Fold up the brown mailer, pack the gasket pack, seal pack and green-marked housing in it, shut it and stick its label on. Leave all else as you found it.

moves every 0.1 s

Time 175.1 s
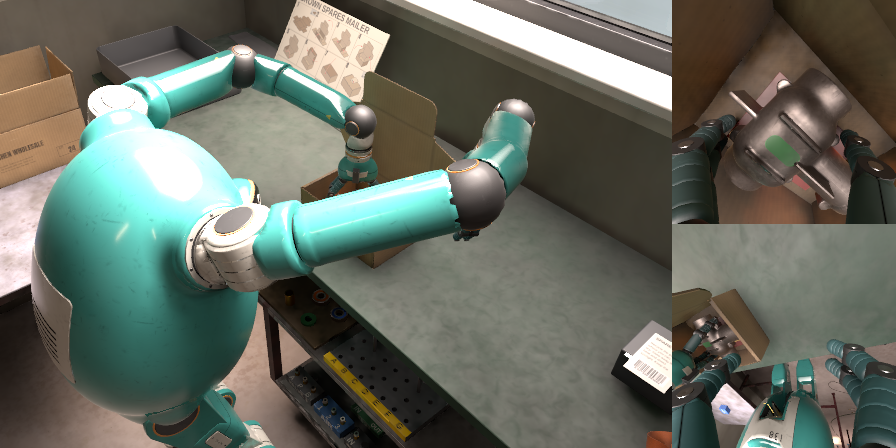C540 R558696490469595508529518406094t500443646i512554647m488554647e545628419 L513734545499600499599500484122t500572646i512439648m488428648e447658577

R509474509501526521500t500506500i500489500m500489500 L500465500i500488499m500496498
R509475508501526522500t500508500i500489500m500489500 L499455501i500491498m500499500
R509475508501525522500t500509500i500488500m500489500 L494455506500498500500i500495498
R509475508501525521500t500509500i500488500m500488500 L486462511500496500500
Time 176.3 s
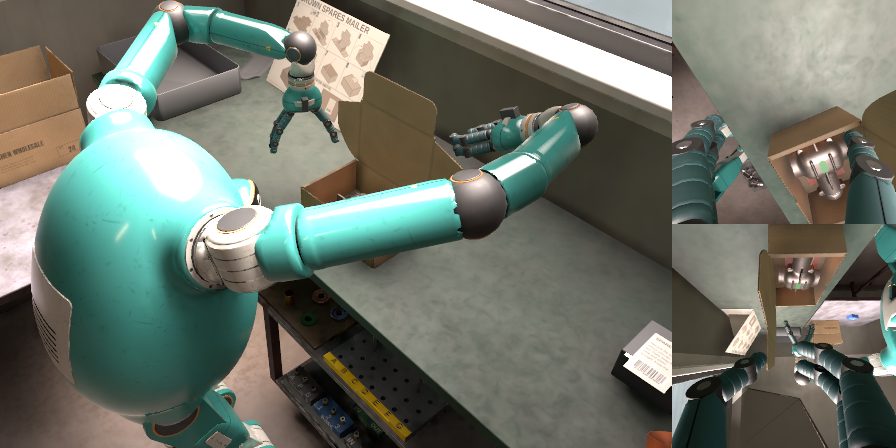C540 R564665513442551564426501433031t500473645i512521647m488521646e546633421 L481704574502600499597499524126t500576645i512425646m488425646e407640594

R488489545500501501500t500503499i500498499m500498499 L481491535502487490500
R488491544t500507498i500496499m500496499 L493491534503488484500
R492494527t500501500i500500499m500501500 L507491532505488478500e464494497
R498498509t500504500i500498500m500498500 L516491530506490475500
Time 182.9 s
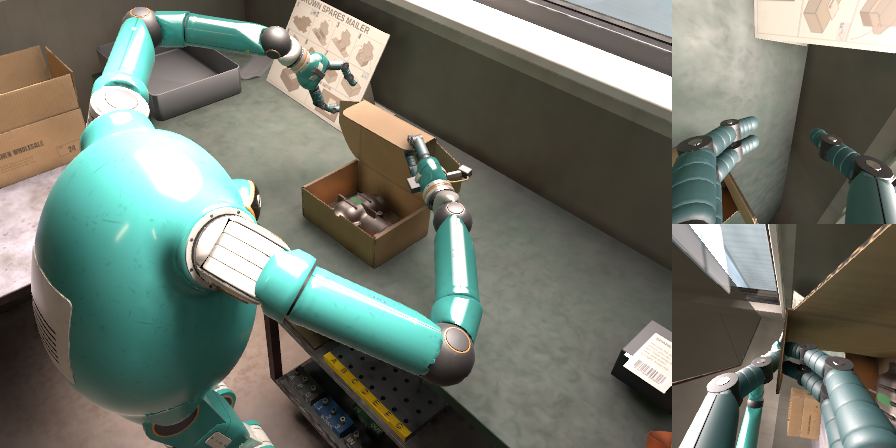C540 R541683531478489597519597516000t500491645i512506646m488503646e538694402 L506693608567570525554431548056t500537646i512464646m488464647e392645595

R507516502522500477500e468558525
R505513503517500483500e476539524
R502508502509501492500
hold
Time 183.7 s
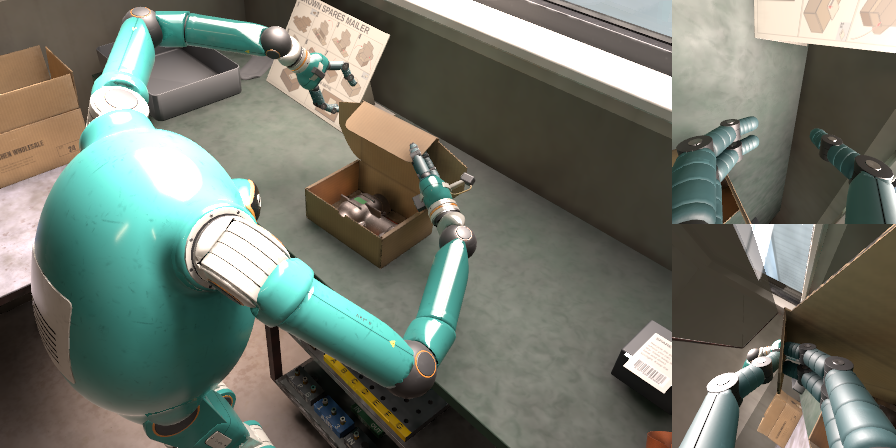C540 R543687532473473592542583537000t500491645i512506646m488503646e529709409 L506693608567570525554431548056t500537646i512464646m488464647e392645595

R495487498480499522500t500499500i500501500m500501500
R494484498476499527500t500498500i500503500m500502500
R495484499473499528500t500497500i500504500m500504500
R498483500473499528500t500494499i500509500m500510500
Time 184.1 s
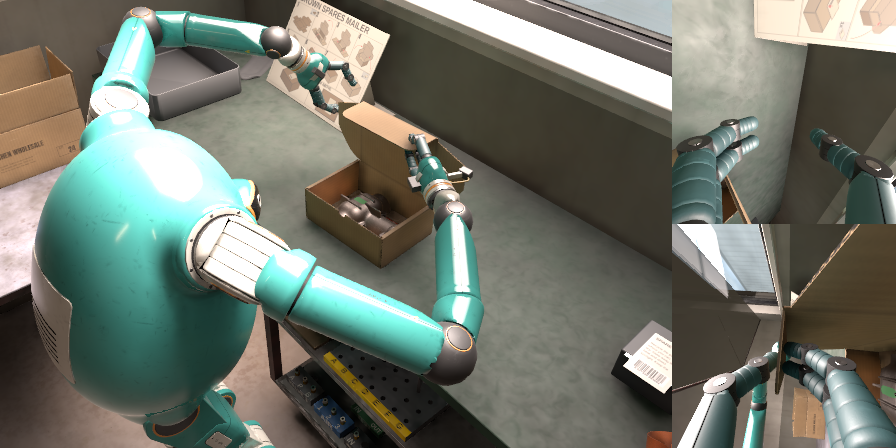C540 R541681531479497598505600504003t500487645i512509646m488506646e542683400 L506693608567570525554431548056t500537646i512464646m488464647e392645595

R503483498474500527500t500484500i500516500m500518501
R506484494476500525500t500473499i500522500m500525501
R508483485481500521500t500478500i500521500m500523501
R511484472487501513500t500490500m500515500
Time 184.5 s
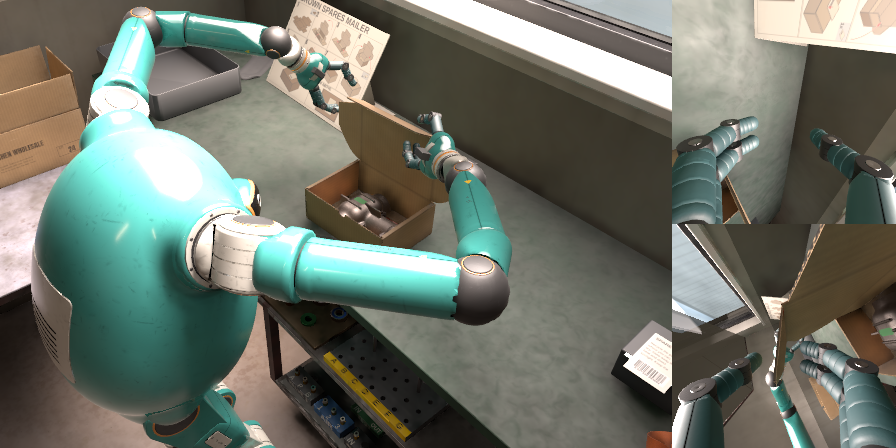C540 R544674527476521595469591472048t500464645i512529647m488529647e546651399 L506693609567570525554431548056t500537646i512464646m488464647e392645595

R515487464491502507500
R518491466490505503500t500502500
R521498476487509501500
R523504487484513499500e492473496
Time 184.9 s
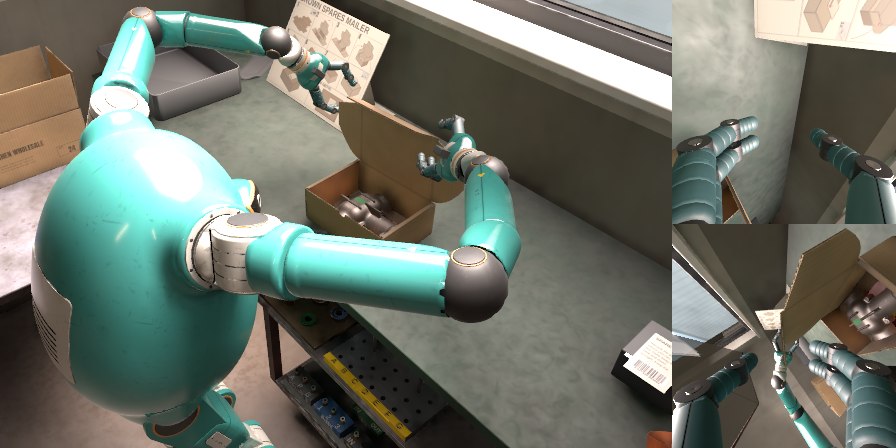C540 R552671513482534592459583461056t500463645i512536647m488536647e540639389 L506693608567570525554431548056t500537646i512464646m488464647e392645595

R524509494482516497500e495473505
R525511497481518496500e496468513
R525511498481519496500e496465518
R527510498481520496500
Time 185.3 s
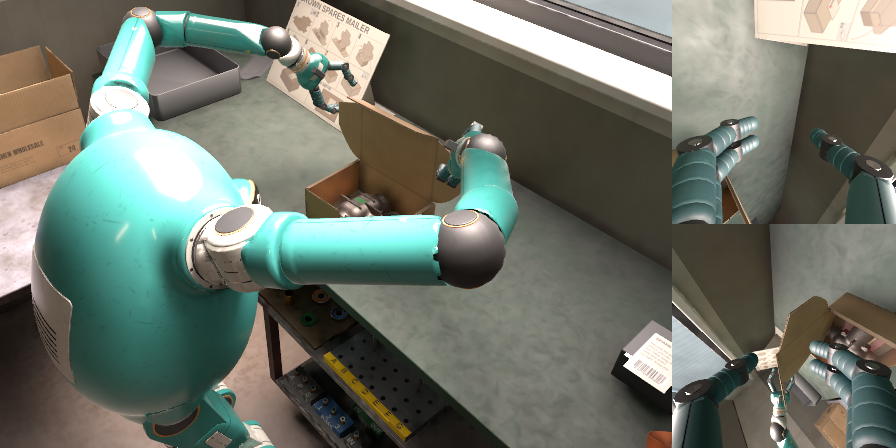C540 R563675511506558581452573451056t500463645i512536647m488536647e538626393 L506693608567570525554431548056t500537646i512464646m488464647e392644595

R530514499480520496500
R532518503483518495500
R530522510490513495500
R527527516497508495500
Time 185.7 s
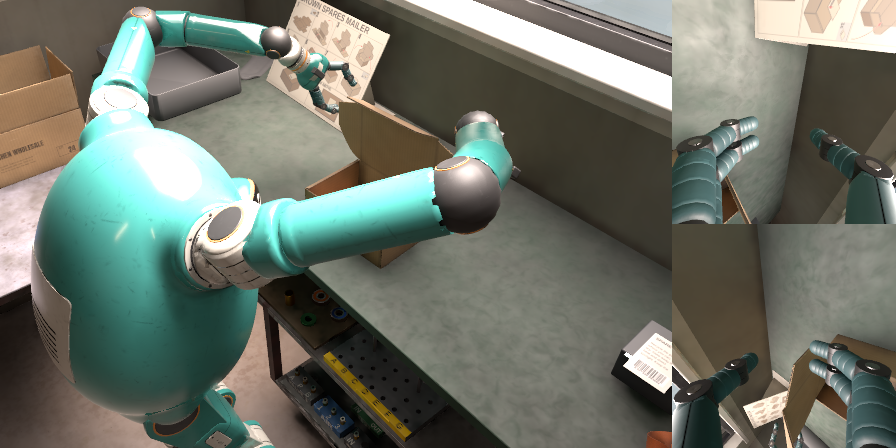C540 R576683512528573562445565449056t500463645i512536647m488536647e539618407 L506693609567570525554431548056t500537646i512464646m488464647e392644595

R525532521502503495500
R520528520505500496500
R511517511e505508515
R503505503501500499500
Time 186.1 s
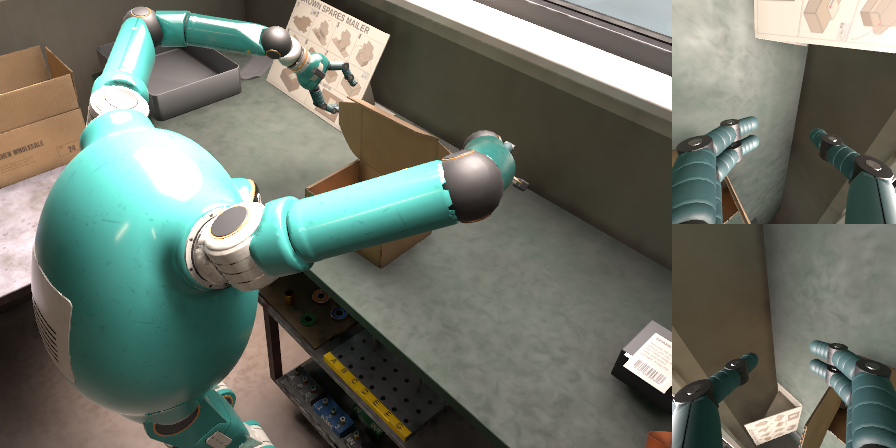C540 R584693519533569564447570452056t500463645i512536647m488536647e542622417 L506693609567570525554431548056t500537646i512464646m488464647e392645595

hold
hold
R498500509501498499500 L505500490501498499500e506499500
R497499517501497499500 L510501480501497498500e511499500
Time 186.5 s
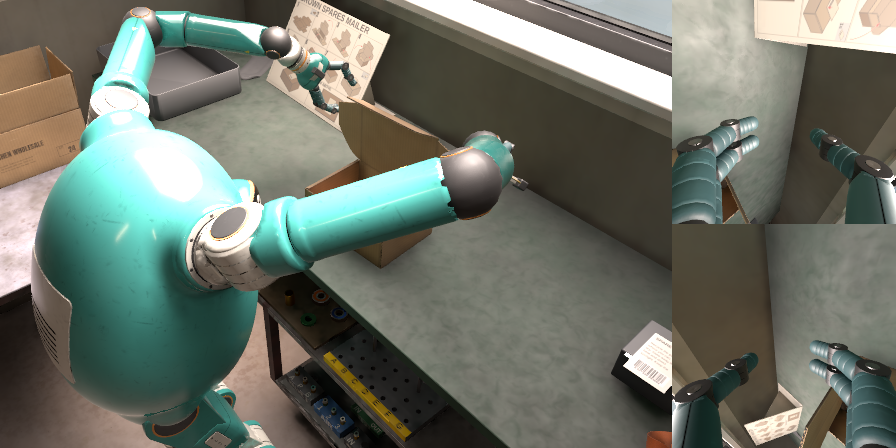C540 R584693520533568565448571452056t500463645i512536647m488536647e542622418 L507693607567569526553430548056t500537646i512464646m488464647e393645595

R494499515501498499500 L510499480501498499500
R490499509 L507499486
R488501503 L502500488
R489500499 L499500489
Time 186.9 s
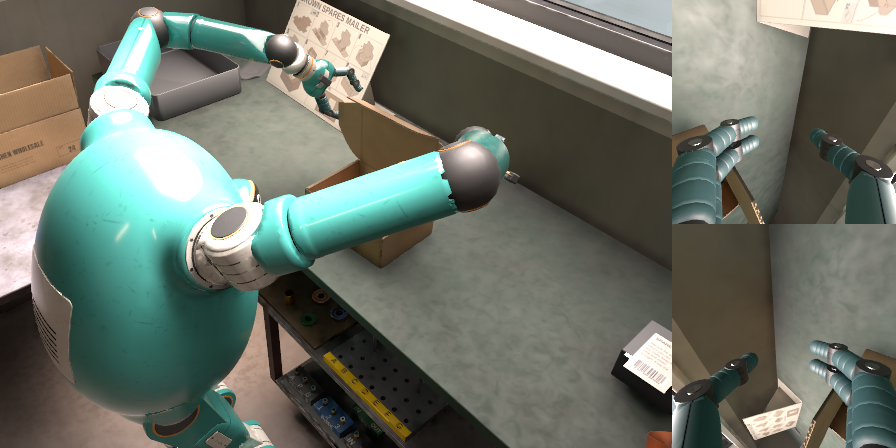C540 R580693525533567566450572452056t500463645i512536647m488536647e542622421 L510693600567568528552429548056t500537646i512464646m488464647e396645595

R487500496499500501500 L496500487499500500500
R484500495498500502500 L495500484498499501500
R481500496497501503500 L496500480497499503500
R479501498496501504500 L498500478496498505500
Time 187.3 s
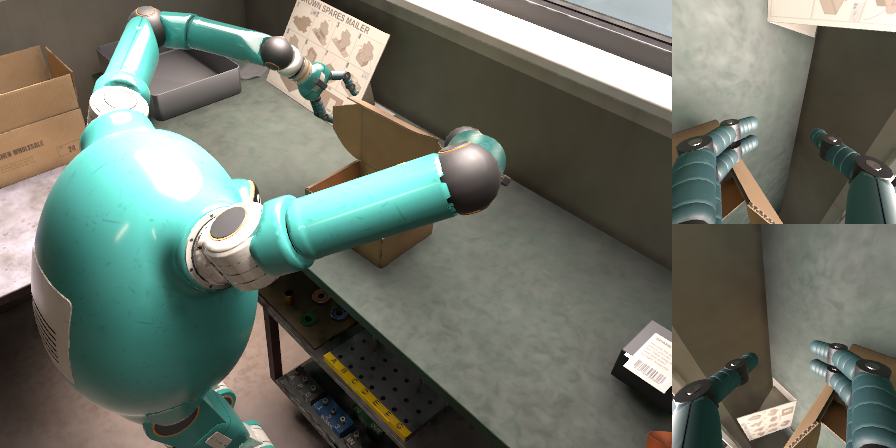C540 R575694522532570564449569449056t500463645i512536647m488536646e541620419 L507693595565571527554432549056t500537646i512464646m488464647e396644595

R478501500495502505500 L499501478496498505500
R478502502495502504500 L500501479496498505500
R479502504495502503500e496491510 L502502478496498505500
R480502505496502503500e496492512 L504501479497498504500
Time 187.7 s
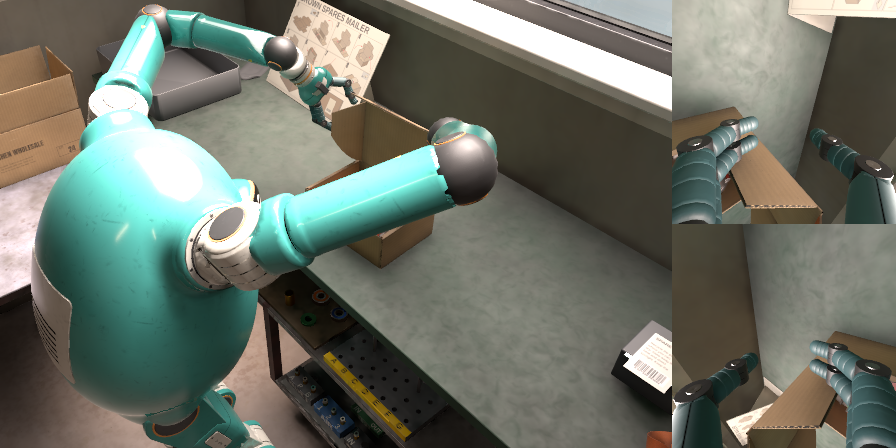C540 R566694522529576558444563445056t500463645i512536647m488536646e540617421 L506694586559577525558439554056t500537646i512464646m488464647e401643595

R481501506497501503500e496492510 L506501481498499503500
R483501507498499503500 L507501483497500502500
R488501507501492507500 L507501488493507499500
R492498508505485511500e511523488 L507498493489515496500
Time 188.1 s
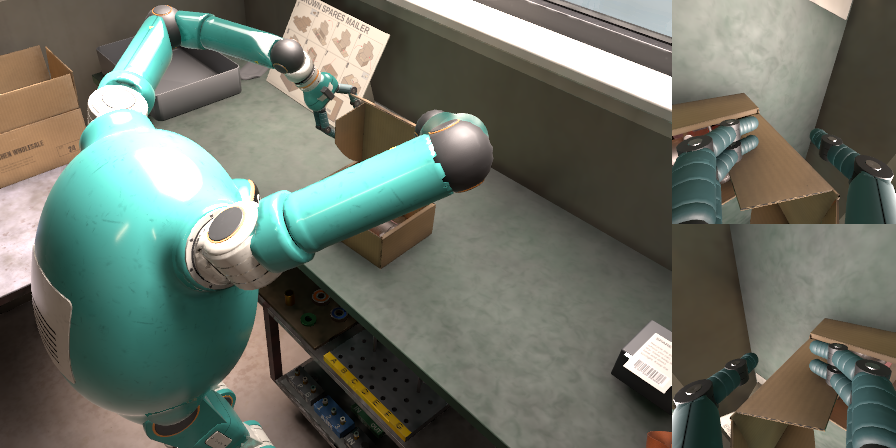C540 R559695525522579557443558442056t500463645i512536647m488536646e540617424 L509694579558580518561443555056t500537646i512464646m488464647e405644595

R495498508507482512500e517540482 L507498495487519494500
R496497508508480513500e518551484 L508498495486520493500
R497497507508478514500 L508498495485521492500
R496498508509477515500 L508498496485522491500e498528503
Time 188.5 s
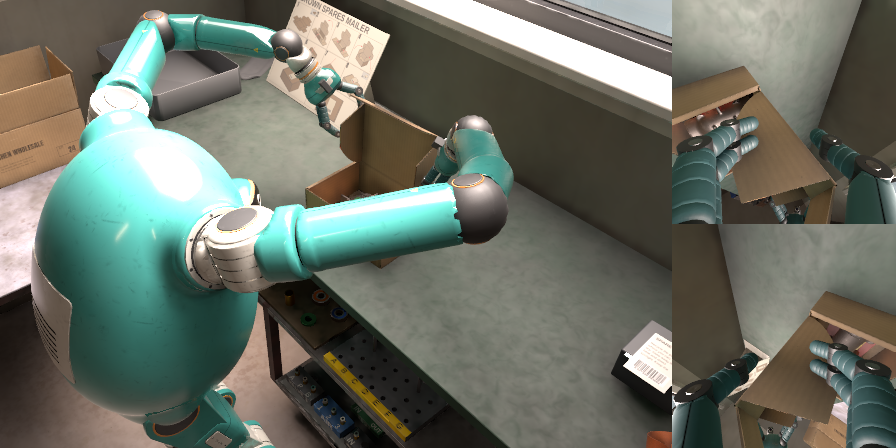C540 R557694528494575566449554433056t500463645i512536647m488537647e547636418 L512694576565575489570447548056t500537646i512464646m488463647e399648596

R492496510511473517500 L509497493483525490500m500501499e507547501
R488495509512471518500 L508497488481529489500m500502499e518553498
R485495502513479509500 L500497485489522488500
R482503492513491497500 L491502483502509488500m500502500
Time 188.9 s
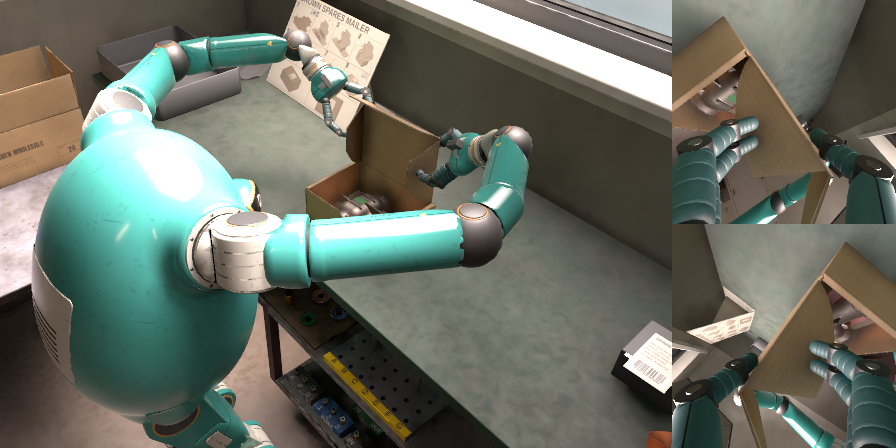C540 R553693531452559565464555425057t500463645i512536647m488537646e549653425 L515692572563558448578446533056t500537646i512464646m488463646e403665595

R480505483515498488500m500498501 L483504480512501485500
R478509480517500483500 L479510479517500482500
R479514481519500481500 L479515480519500481500
R480517481520500480500 L480518481519500480500
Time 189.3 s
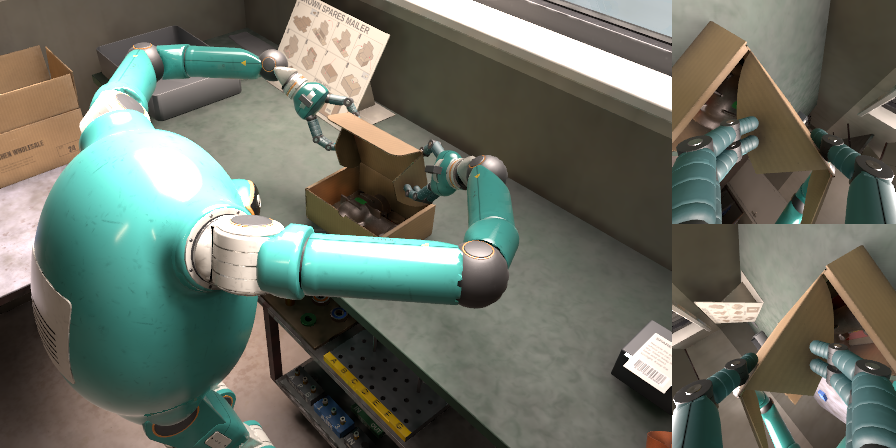C540 R543696524462550578483579441057t500463645i512536647m488537647e548656407 L507695563576550458560422515057t500538646i512464646m488464646e388665595

R483519483518501482500 L483519483517500481500
R486518487516501484500m500498499 L486518486515500483500t500498500m500501501
R490515490513500487500 L489515488513501487500e484515495
R493513493510500490500 L492513491510501490500t500497500
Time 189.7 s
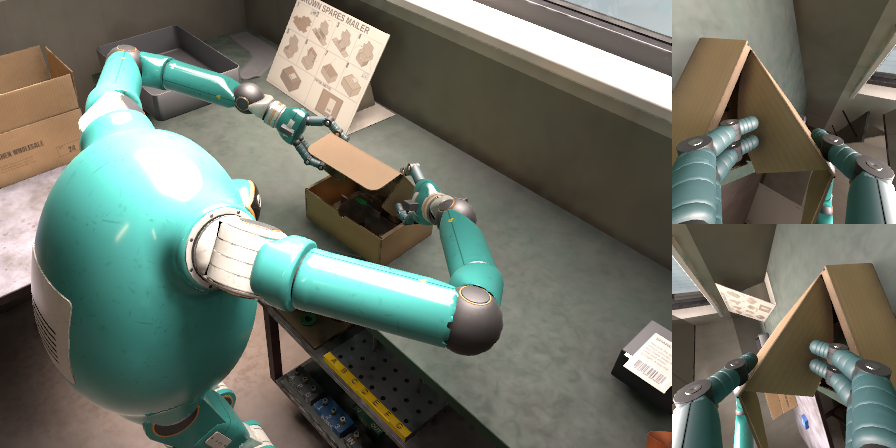C540 R537703518473538588505592462057t500462645i512536647m488536647e544664394 L500702557587538468539408494057t500539646i512464646m488464647e378668594

R496508496506500494500 L496508495506500493500
R498504499503500498500 L499504498m500502500
Rm500498500 Lt500497499
R500500501
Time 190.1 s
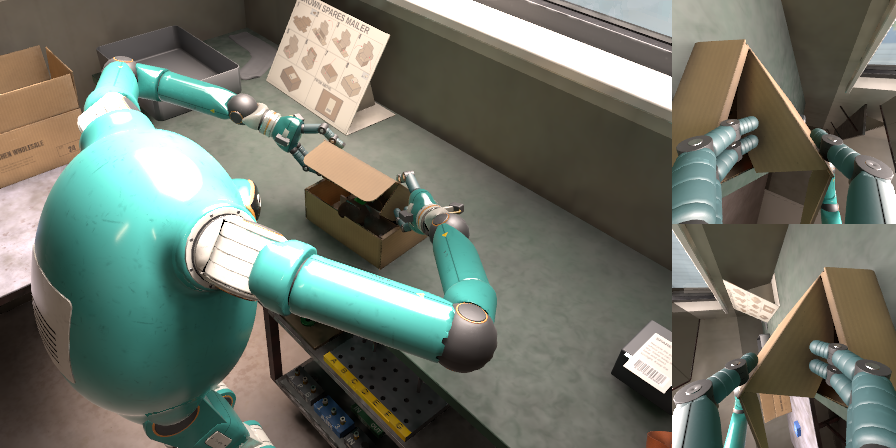C540 R536705517475535591510594467056t500463645i512536647m488536646e543668391 L499704556589535470533406489057t500538646i512464646m488463647e375673592

Lt500498499i500499500m500501499
R501496495 L499500501496500507500t500508500i500490500m500492500
R504491487 L496499502491500518500t500519500i500482500m500481499
R505488480 L493497502488501526500t500531498i500476500m500470498e511476506
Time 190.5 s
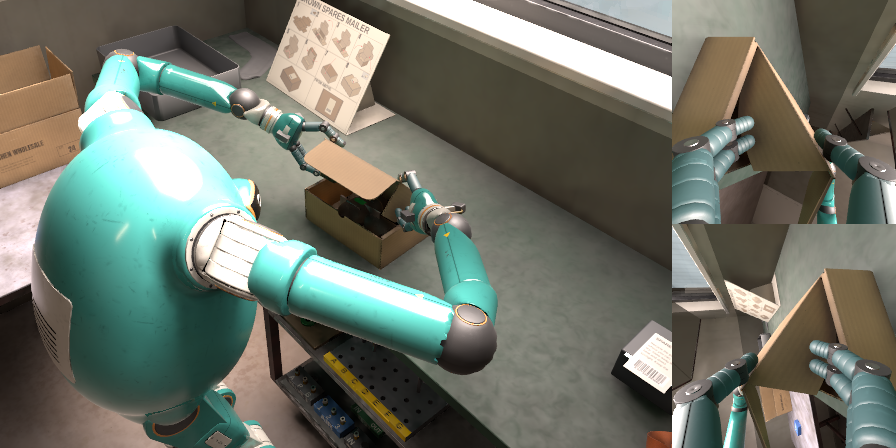C540 R537703514475535591510594467056t500462645i512536647m488536647e542667389 L498704556584543467544410495072t500545646i512456647m488456647e377667594

R506487476 L492495501486502529500t500523499i500481500m500470497e515485505
R509487474499500501500m500499500 L491494500484502531500t500511500m500477497
R515489473497503503500m500501500 L493492501484501532500t500500501m500497500
R522492473493507505500 L495492501485501532500m500507502
